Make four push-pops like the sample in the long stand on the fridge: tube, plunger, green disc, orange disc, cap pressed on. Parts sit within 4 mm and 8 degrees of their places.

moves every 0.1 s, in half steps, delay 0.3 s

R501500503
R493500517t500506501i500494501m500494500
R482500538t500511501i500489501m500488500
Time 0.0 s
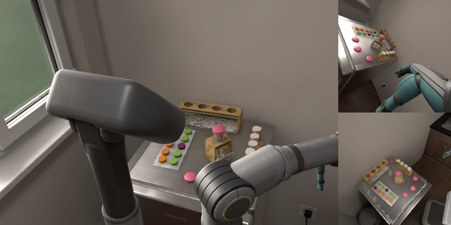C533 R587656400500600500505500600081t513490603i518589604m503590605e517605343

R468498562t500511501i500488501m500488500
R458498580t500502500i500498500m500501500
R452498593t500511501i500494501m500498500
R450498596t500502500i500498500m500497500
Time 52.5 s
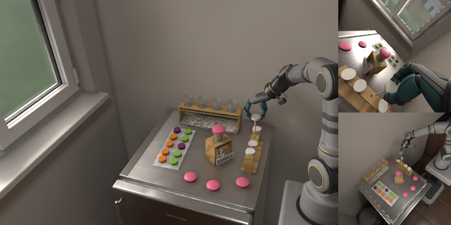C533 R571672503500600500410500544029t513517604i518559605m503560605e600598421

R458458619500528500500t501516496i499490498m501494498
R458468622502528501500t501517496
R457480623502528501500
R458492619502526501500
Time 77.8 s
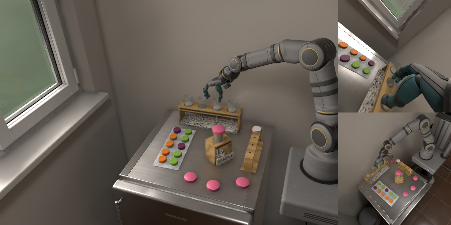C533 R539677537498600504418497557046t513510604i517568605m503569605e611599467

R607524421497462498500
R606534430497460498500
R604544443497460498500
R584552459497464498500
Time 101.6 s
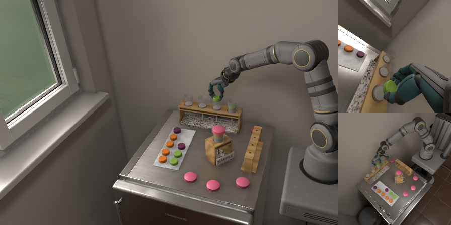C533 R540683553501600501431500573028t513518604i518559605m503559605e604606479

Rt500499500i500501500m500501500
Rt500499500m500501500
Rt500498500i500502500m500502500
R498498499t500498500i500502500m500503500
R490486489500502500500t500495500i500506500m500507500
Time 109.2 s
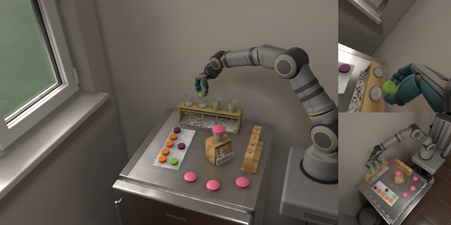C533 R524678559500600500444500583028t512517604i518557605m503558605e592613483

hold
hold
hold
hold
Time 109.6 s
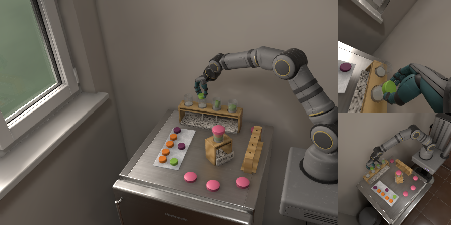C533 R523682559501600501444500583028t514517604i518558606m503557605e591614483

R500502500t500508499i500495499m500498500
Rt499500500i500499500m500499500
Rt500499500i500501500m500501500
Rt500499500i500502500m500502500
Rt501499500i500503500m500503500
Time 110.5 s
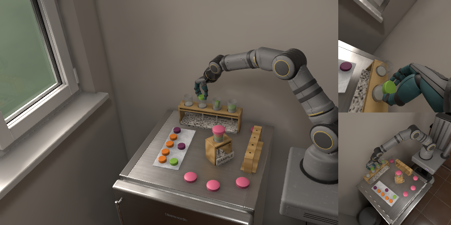C533 R523683559501600501444500583034t514514605i518561606m503560605e591614483

R455484411500506500500
R444498390500508500500
R441510384500508500500t500501500
R439518383498510499500
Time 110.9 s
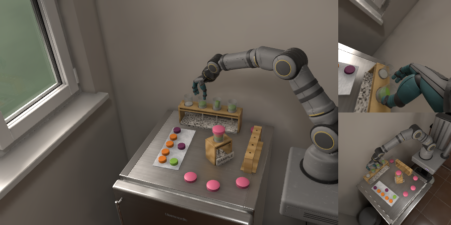C533 R519679551501600501446500584047t513509605i518569606m503569606e589611478

R440524385498510499500e473498451
R442528387500508500500e471504455
R442534387500508500500
R443538388500508500500
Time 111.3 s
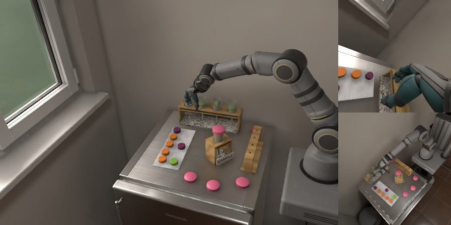C533 R509682531501600500450500587046t513510605i517569606m503569606e585609468

R442544389500510500500
R446550391499510502500
R445556396499508502500
R450566403499508502500
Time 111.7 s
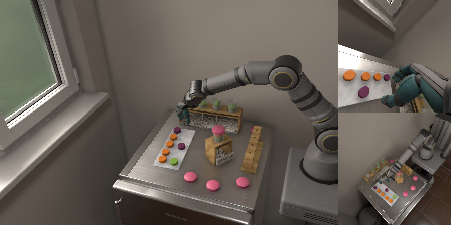C533 R499688512501600500455500589046t513510605i517569606m503569606e579611460

R456576414500508500500
R469576435500508500500
R481568458
R492546482
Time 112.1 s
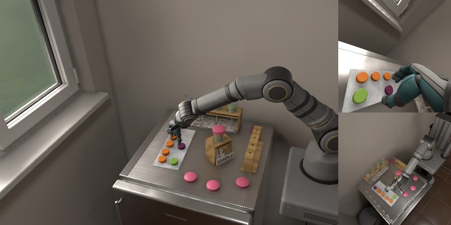C533 R490699495500600500460500592046t513510605i517569606m503569606e571618453

hold
hold
hold
hold
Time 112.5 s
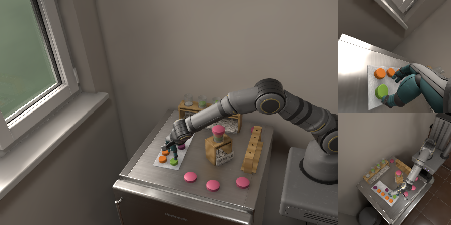C533 R487708489500600500462500592046t513510605i517569606m503569606e566624450

hold
hold
R501498503
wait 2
R500522504500502500500
R500542504
R500550504
R499536502
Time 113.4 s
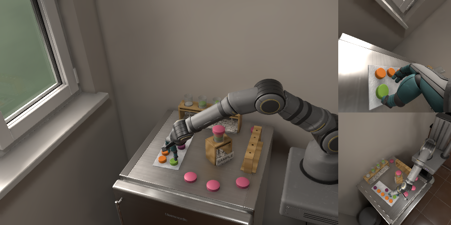C533 R487708489500600500462500592046t513510605i517569606m503569606e566624450

R500520500
hold
hold
R501498503
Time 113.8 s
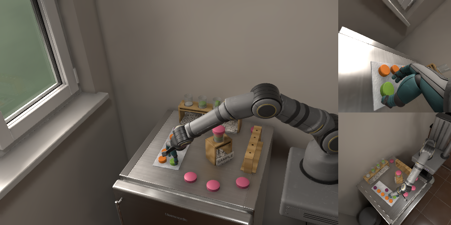C533 R487716490501600500462500593046t513510605i517569606m503569606e563628449

hold
Rt500503500i500499500m500497500
R502500501t500505500i500497500m500495500
R502502501m500495500
Rt500505500i500495500m500494500
Rt500504500i500493500m500494500
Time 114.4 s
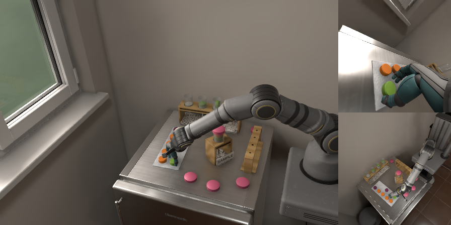C533 R487716490500600500462500593042t513512605i517568606m503566606e563628449

Rt500504500i500492500m500494500
Rt500504500i500492500m500494500
Rt500500499i500494499m500500499
R500496500t500506499m500498499
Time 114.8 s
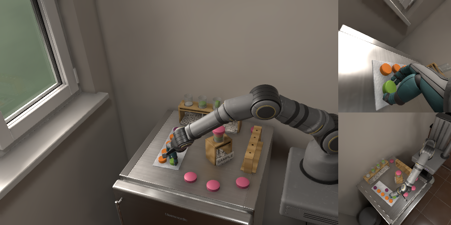C533 R487717490500600500462500593031t513516605i517561606m503560606e563628449

R501476503t500512498i500493498m500497499
R501450505500498500500t501517496i500491497m500495498
R507420527500494500500t501514497i500492498m500496499
R513404552500488500500m501495499
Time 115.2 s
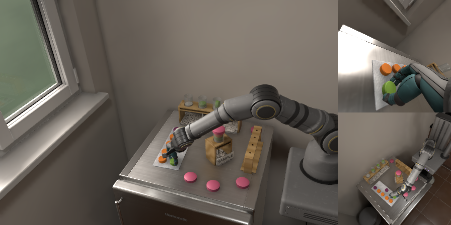C533 R487716489500600500462500593029t513516605i518558606m503558605e564627449

R522402580500486500500i499491498
R529410601500484500500
R531422613500484500500
R532430619500484500500t501515497i500490498m500495498
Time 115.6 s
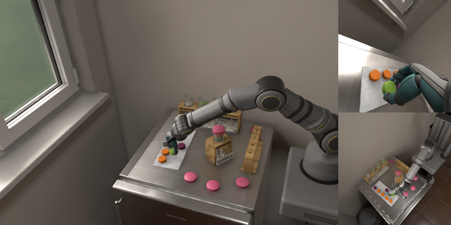C533 R489701497500600500458500591028t513517604i518558606m503558606e569619453

R532438623500484500500
R533444624500484500500
R534448627500484500500m500495498
R535452630500484500500
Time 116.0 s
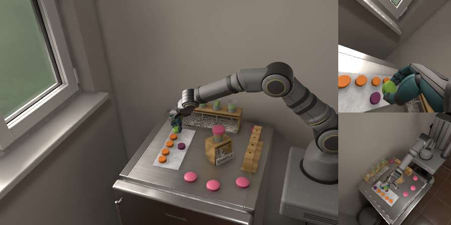C533 R494689516500600500449500586028t513517604i518558606m503558605e576615463

R537458631499484502500
R536464633499484502500
R537472631500484500500
R534478627500484500500t502516497
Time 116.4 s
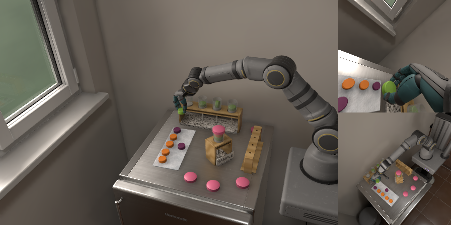C533 R500680538501600500441500581028t513517605i518557606m503558605e581616476

R529496608502486501500
R522510585502490501500
R513514549502494501500t500513497i499490497m500495499
Rt499506498i499495498m500496500
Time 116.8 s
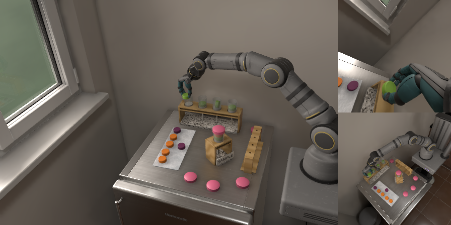C533 R506676560501600500434501575023t514521604i518555605m503556605e583625489

R501502505t498493503i500503502m500501502
R500500500t499495503i500502503m500498502
Rt499497503m500497501
Rt500503501i500496500m500495500
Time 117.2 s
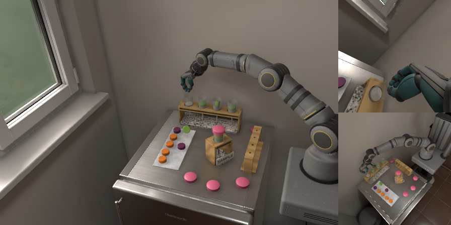C533 R508678566500600500432500573004t513532602i517547603m503551604e583630493

Rt500505500i500494500m500494500
Rt500506500i500494500m500495500
Rt500506500m500495500
Rm500498500
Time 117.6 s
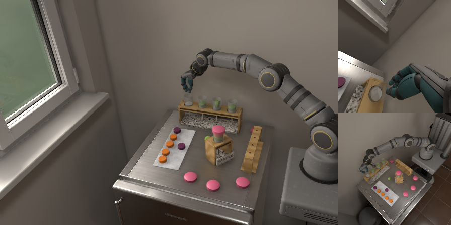C533 R508678566500600500432500573004t513530605i517546606m503547605e583630493

Rt501506498i500494498m500497499
Rt501509496i500493497m500496498
Rt500504498i500496498m500498499
Rt501504499
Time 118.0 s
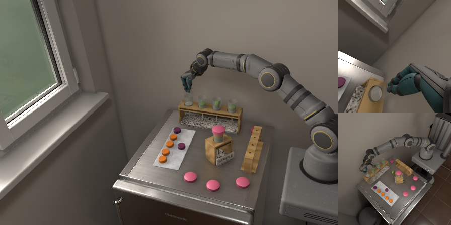C533 R508678566500600500432500573000t513535605i518543606m503543605e583630493

Rt501504499i499497499m500499500
hold
hold
hold
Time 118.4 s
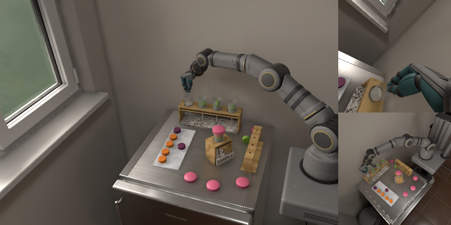C533 R508678566500600500432500573000t512535604i518543605m503542605e583630493

hold
hold
Ri500496499
Rt500498499i500502500m500504500
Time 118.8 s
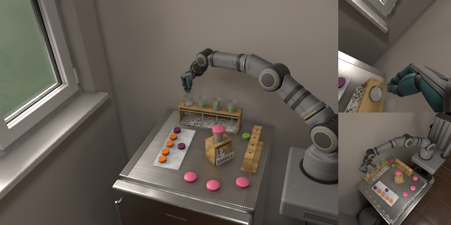C533 R508678566500600500432500573000t512535604i518543606m503541605e583630493

Rt501496500i499503501m501504500
Rt500489502
Rt499487502m501506502
Rt498487502i500503501m500507503
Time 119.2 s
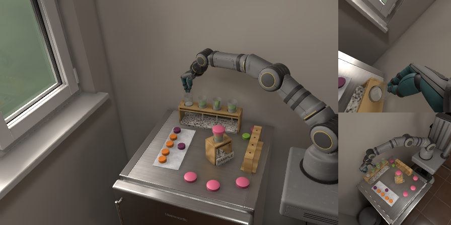C533 R508678566500600500432500573000t512533604i517543606m503544605e583630493

Rt497487501i500503501m500507503
Rt497487500i500503500m500507502
Rt498487499i500503500m500508502
Rt498487499i500503501m500508502
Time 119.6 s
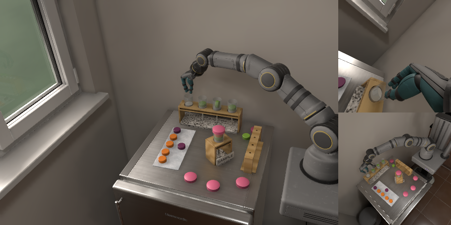C533 R508678566500600500432500573018t511519607i517547607m504551608e583630493

Rt498488499i500507502m500508502
Rt499491499i500507501m500508501
Rt499491498i500503500m500508501
Ri500503501m500508501
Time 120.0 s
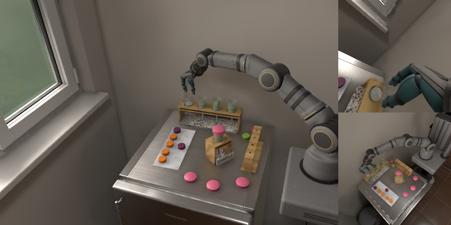C533 R508678566500600500432500573041t508503606i517552608m504561610e583630493

Rm500508501
Rm500508500
Ri500503500m500508500
Ri500505500m500508500
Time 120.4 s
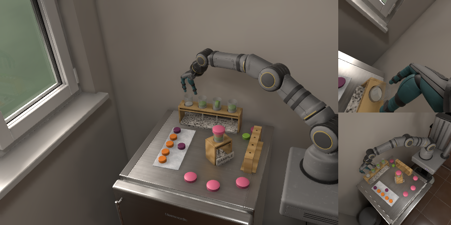C533 R508678566500600500432500573055t507495604i517555608m504570611e583630493

R501500498i500505500m500508499
Ri500507500m500508499
Ri500508500m500508499
R500498500i500508500m500508498
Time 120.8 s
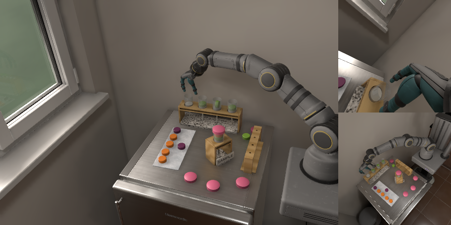C533 R508678566500600500432500573063t507494604i517560608m504580611e583630493

Ri500508500m500508498
Ri500507499m500508498
R508498495m500508497
R531494483500504500500i500503499m500508497
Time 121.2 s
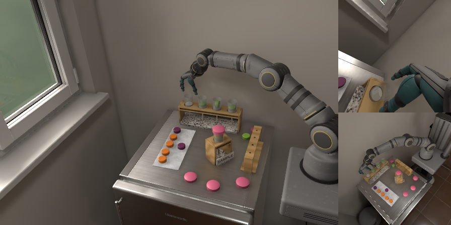C533 R508678566500600500432500573073t507494604i517570608m504590609e583630493

R558488469500506500500i500503500m500508497
R585486455500508500500m500508497
R598486449500510500500i500503499m500508496
R603490444498510499500i500503499m500507496
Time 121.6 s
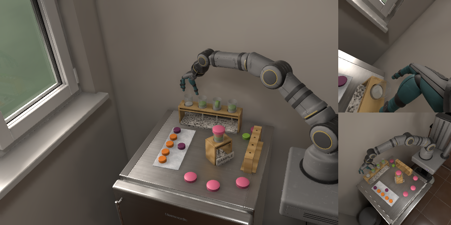C533 R512678563500600501433500574079t507494604i517572608m504600606e586623490

R603494444498512499500i500503499m500506496
R603500444498510499500i501507499m500506496
R596508448498510499500i501508499m500506496
R582524456498510499500i501507498m500507495
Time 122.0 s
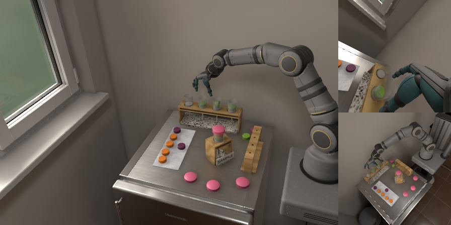C533 R529676554500600501438499578081t507494604i517576607m504609601e598608479

R562532467497508498500i500503499m500506495
R535524481i500503499m500505496
R514512492498502499500i500503499
hold
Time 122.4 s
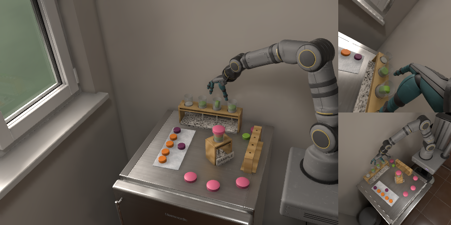C533 R543679546499600501442499582081t507494604i518582606m504617596e606601470

R499500502t500501500i500503499
hold
R498504503
R494516506
